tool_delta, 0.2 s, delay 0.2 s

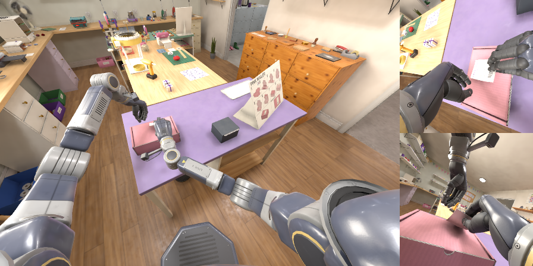R -221 497 477, -42 55 72, -12 -82 56, 0, tips 14 44 122, 18 54 125, 3 54 124, -13 50 121, -27 52 109. L -303 478 507, -9 97 -22, -41 -23 -88, 10, tips 15 -35 124, 21 -59 125, 4 -59 125, -12 -60 122, -28 -62 109. Base. Head -10 49. Camera 1427, 0 76 65, 100 0 0

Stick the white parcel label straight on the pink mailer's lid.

R500497501t505521490i501483492m501491495r500500500l500500500 L509489504500500498501t500500500i500499500m500500500l500500500 B500500500 E501500
